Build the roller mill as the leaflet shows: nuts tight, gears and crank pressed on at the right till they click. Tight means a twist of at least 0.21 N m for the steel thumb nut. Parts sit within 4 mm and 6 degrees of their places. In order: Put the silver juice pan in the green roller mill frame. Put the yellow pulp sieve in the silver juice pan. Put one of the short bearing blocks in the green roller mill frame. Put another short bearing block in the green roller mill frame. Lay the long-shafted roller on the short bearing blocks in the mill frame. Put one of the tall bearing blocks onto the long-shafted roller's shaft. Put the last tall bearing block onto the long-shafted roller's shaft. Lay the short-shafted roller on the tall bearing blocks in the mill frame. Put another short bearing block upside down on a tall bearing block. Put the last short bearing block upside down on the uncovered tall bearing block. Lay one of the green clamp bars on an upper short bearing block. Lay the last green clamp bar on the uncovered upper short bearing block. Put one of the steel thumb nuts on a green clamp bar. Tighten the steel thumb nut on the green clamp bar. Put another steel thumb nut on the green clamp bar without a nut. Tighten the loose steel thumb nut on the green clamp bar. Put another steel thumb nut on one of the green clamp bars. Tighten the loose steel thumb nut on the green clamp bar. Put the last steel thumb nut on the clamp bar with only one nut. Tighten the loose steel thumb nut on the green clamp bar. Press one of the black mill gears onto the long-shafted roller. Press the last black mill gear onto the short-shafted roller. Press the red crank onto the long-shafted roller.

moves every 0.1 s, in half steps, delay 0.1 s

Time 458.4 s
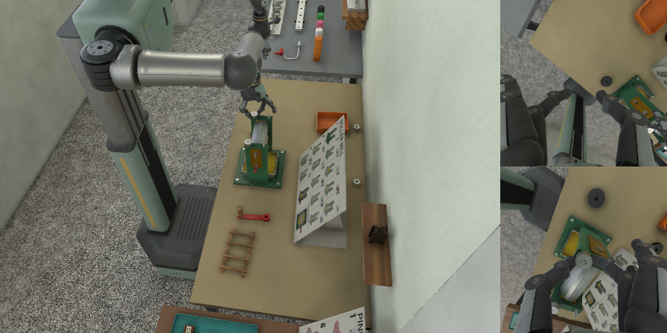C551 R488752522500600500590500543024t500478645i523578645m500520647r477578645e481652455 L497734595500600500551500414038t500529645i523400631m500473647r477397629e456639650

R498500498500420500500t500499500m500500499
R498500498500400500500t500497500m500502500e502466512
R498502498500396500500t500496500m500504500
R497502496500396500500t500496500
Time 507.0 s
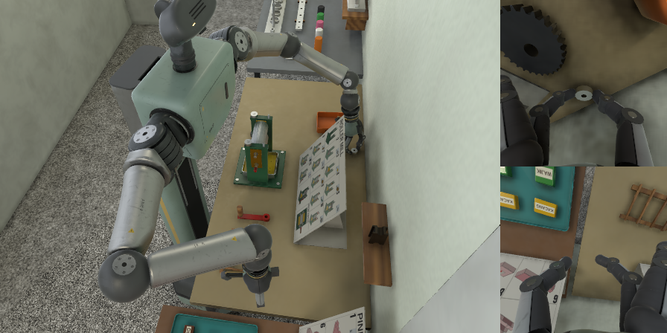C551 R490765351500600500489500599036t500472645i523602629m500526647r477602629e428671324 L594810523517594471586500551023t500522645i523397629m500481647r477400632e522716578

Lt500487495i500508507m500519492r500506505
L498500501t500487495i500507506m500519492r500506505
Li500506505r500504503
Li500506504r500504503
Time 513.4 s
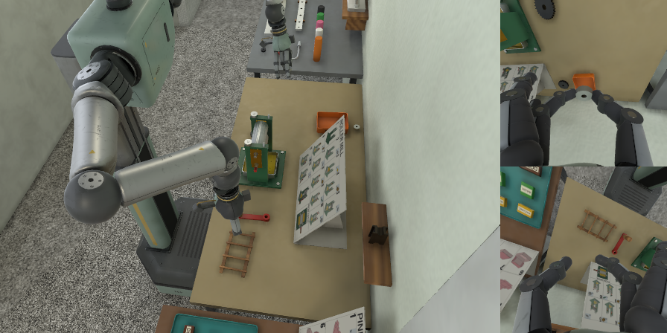C551 R473733388500600500468500595036t500472645i523602629m500526647r477602629e418639349 L524747583524595479528514595020t500521644i523423645m500483646r477423645e444662631

L471486389507464507500
L471486389507462507500e564558456
L473490407505468505500e568536455
L481490428505476503500e563514462
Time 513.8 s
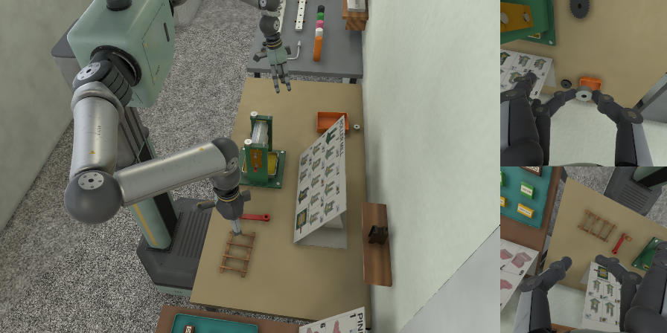C551 R473733388500600500468500595036t500472645i523602629m500526647r477602629e418639349 L518744561524597490502510599021t500521644i523423645m500483646r477423645e455672623

L480494438505478503500e567492463
L480494438505478503500e575468462
L480494438502478502500e578452455
L482492436504478501500e583444451
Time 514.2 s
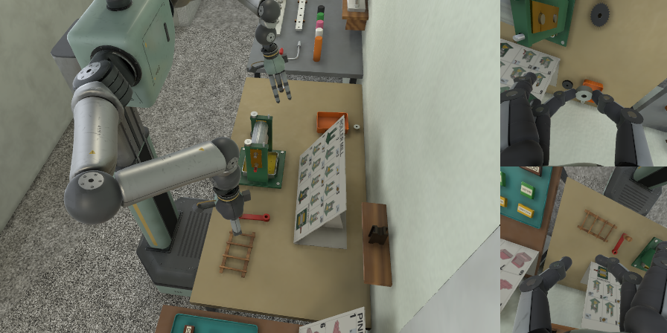C551 R473733388500600500468500595036t500472645i523602629m500526647r477602629e418638349 L515742547524597497485507599021t500521644i523423645m500482646r477423645e471667615

L480494436504478501500e585444434
L476492423505472503500e597430406
L471490403506464501500e610416359
L469486392508460499500e603412330
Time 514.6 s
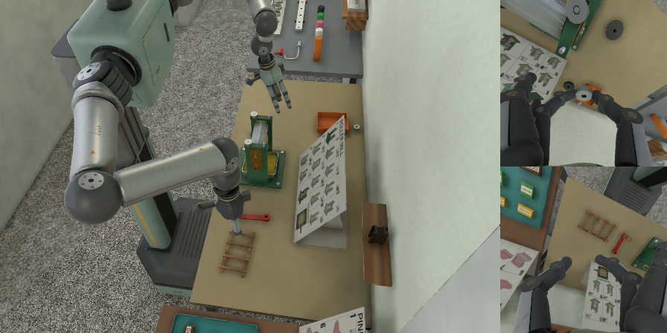C551 R473733389500600500468500595036t500472645i523602629m500526647r477602629e418639349 L510740529523597505465504593021t500521644i523423645m500482646r477423645e492652593

Re500506500 L468486388510458498500e576418312
L469488390508460497500e547424308
L469490392507460495500e521428312
L471496405505464495500e496444333
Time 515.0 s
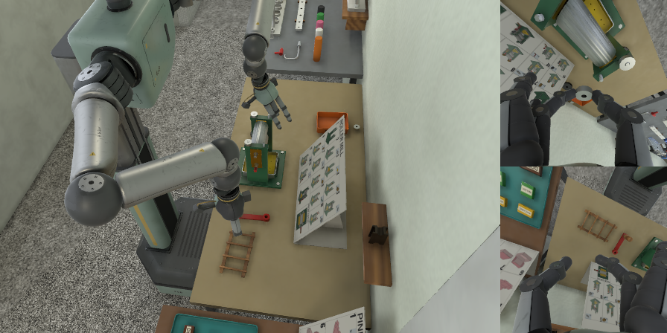C551 R473733388500600500468500595036t500472645i523602629m500526647r477602629e418639349 L504737504523596518438500579020t500521644i523423645m500482646r477423645e504635552

L475498417505470495500e482456359
L482500434503478495500e477468392
L486504448501482496500e477478415
L488514463502488498500e480486434
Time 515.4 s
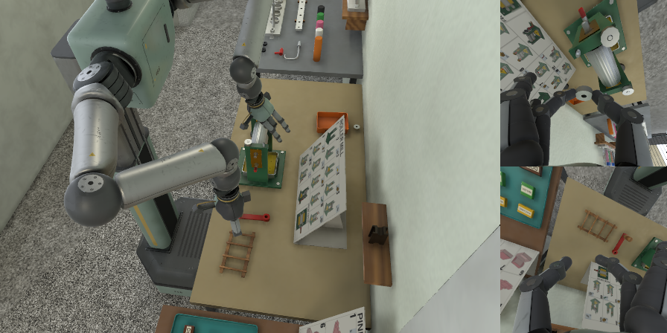C551 R473733388500600500468500595036t500472645i523602629m500526647r477602629e417639349 L500737488522594525425500566020t500521644i523423645m500482646r477423645e499628527

L493520479502492498500e485498454
L496520488
L497520496
L498518500498500500500
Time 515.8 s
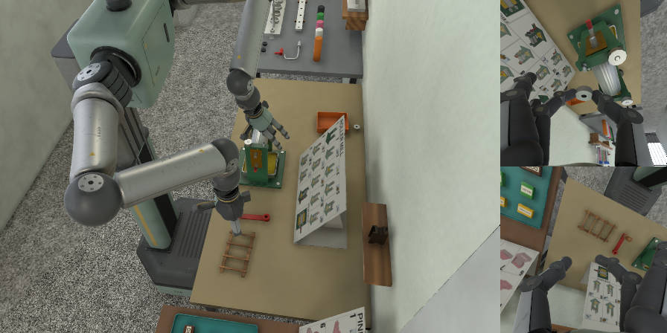C551 R473733388500600500468500595036t500472645i523602629m500526647r477602629e417639349 L499741485522594527422500563020t500521644i523423645m500482646r477423645e497629520

L498516502
L498510502
hold
L498502502
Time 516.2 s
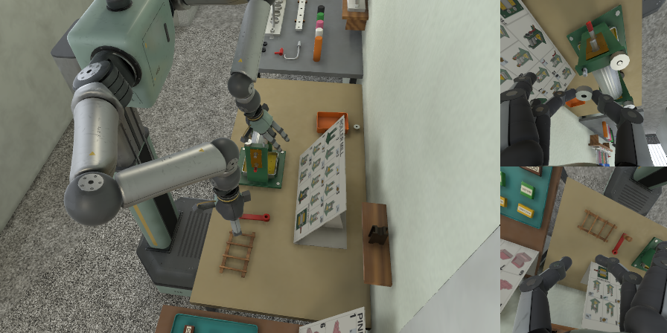C551 R473733388500600500468500595036t500472645i523602629m500526647r477602629e417639349 L499744485522594526422500563020t500521644i523423645m500482646r477423645e498630520

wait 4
L496500503
hold
hold
L499502504
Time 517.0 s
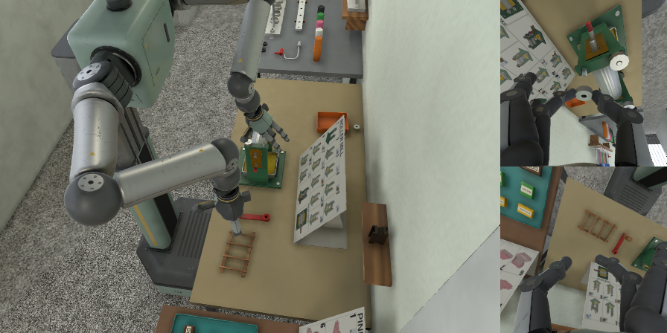C551 R473733388500600500468500595036t500472645i523602629m500526647r477602629e417639349 L499744485522594526422501563020t500521644i523423645m500482646r477423645e498630520

hold
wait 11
L496502501
L495506497
L493508495
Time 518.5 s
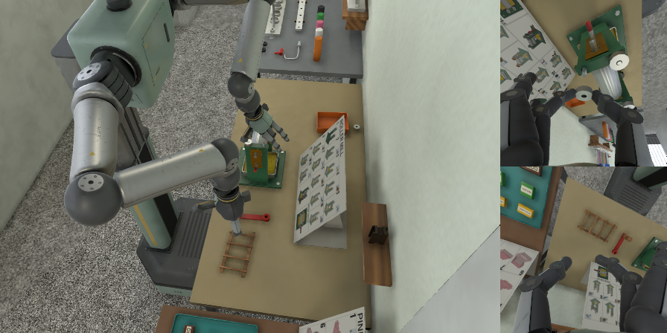C551 R473733388500600500468500595036t500472645i523602629m500526647r477602629e417639349 L499744485522594526422500563020t500521644i523423645m500482646r477423645e498631519

L493508493500502498500
L493508493
L495508495500502498500
L495508495
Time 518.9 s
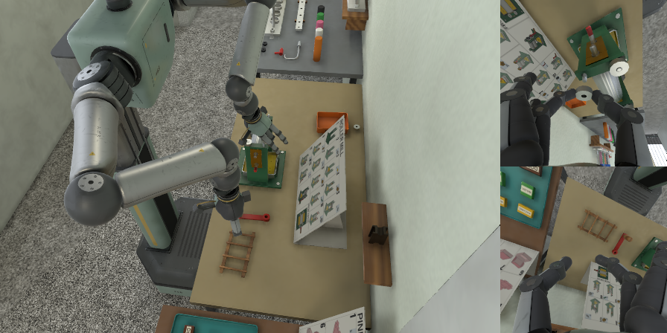C551 R473733388500600500468500595036t500472645i523602629m500526647r477602629e417639349 L498746483523594526423501563020t500521644i523423645m500482646r477423645e497632517

L493508495
L493508495
L496506499
L498506502
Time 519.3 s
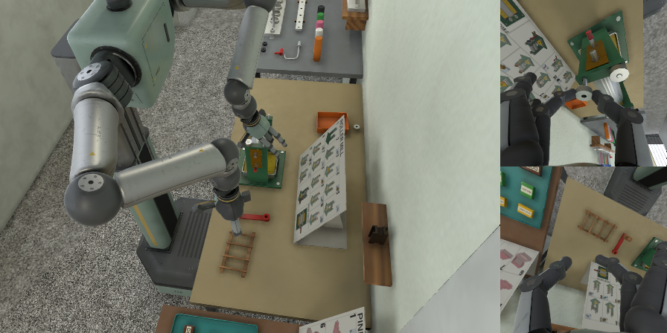C551 R473733388500600500468500595036t500472645i523602629m500526647r477602629e417639349 L497747481523594526423501564020t500521644i523423645m500482646r477423645e496634515

L498508502
L498512502
L498512502
L498500502
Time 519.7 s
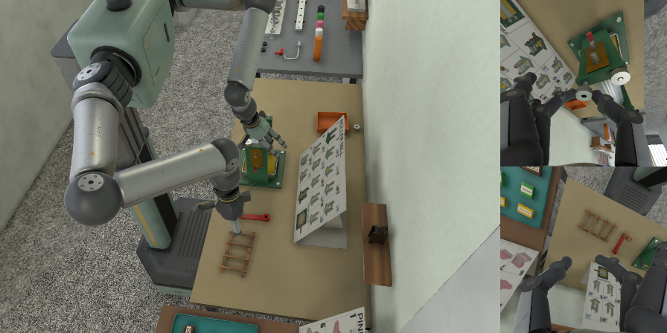C551 R473733388500600500468500595036t500472645i523602629m500526647r477602629e417639349 L497749481523594526423501564020t500520644i523423645m500482646r477423645e496635515

hold
hold
hold
hold
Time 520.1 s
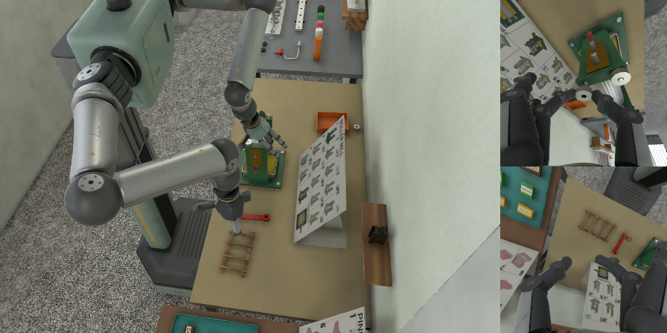C551 R473733388500600500468500595036t500472645i523602629m500526647r477602629e418639349 L497748481523594526423501564020t500520644i523423645m500482647r477423645e496635515

hold
L499498504
L499496504
hold
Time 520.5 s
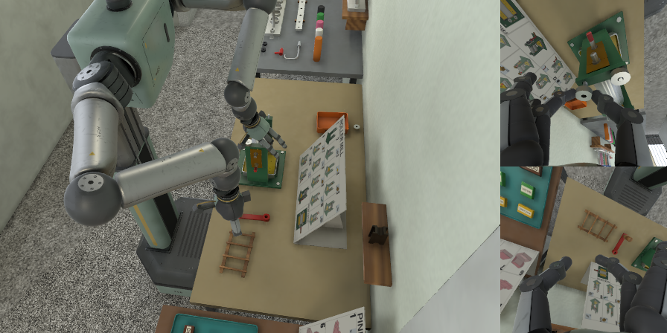C551 R473733388500600500468500595036t500472645i523602629m500526647r477602629e417639349 L497748481523594526423501564020t500520644i523423645m500482647r477423645e497634516

hold
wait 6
Lm500520491
hold
hold
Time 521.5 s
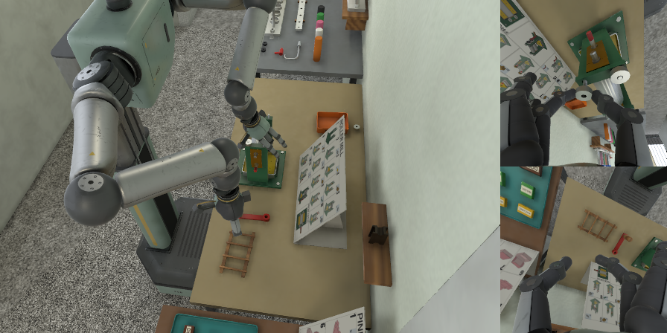C551 R473733388500600500468500595036t500472645i523602629m500526647r477602629e417639349 L497748481523594526423501564020t500520644i523423645m500482646r477423645e497634516

hold
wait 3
L497502505498500498500
hold
L499502504
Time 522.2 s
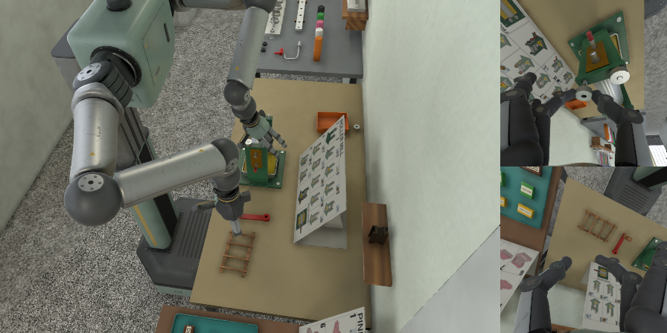C551 R473733388500600500468500595036t500472645i523602629m500526647r477602629e417639349 L497748482524594525423502564020t500520644i523423645m500482646r477423645e497634516

L499504504
L498510502
L498512502
L498512502
